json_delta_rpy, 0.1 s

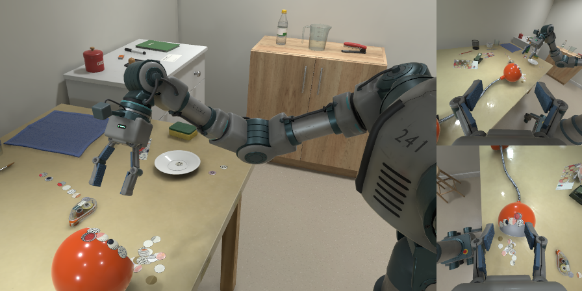R 576 -6 259, 14 62 -77, 98 -22 0, 60. L 460 414 359, 53 -82 -22, -80 -57 19, 96. Base. Camera 273 540 685, 16 -86 -49, -98 -19 2

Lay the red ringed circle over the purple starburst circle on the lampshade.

{"right": {"position": {"x": -0.3, "y": 0.0, "z": 0.3}, "rotation": {"roll": 0.1, "pitch": -0.2, "yaw": 0.1}}}
